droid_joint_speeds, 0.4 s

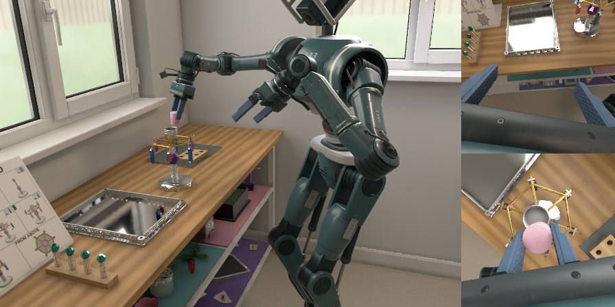R joints 77 56 -70 108 -107 84 36, 514 -245 276, 35 8 -93, 24 -97 0, 37. L joints 28 52 -3 144 -109 91 -1, 388 194 356, 59 -43 -68, -76 -60 -27, 110. Torso joints 433. Base. Camera 792 1293 660, -29 -90 -33, -95 31 -3

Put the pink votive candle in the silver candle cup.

[-0.02, -0.15, -0.03, -0.21, -0.06, -0.05, -0.06, 0.69, 0.00, 0.00, 0.00, 0.00, 0.00, 0.00, 0.01, 0.00, 0.000, 0.000, 0.000, 0.000]
